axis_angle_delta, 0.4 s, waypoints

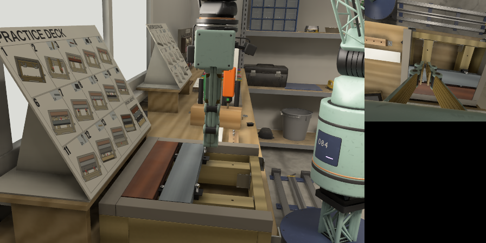R 809 313 131, 0 0 -100, 49 87 0, 8. Base. Camera 1155 1000 388, -35 -89 -28, -93 36 3

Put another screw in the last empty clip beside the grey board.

position: 0.1 0.0 -1.1; rotation: -0.04 -1.00 -0.04 0.1; gripper: 0.0
base: 0.0 0.0 0.0
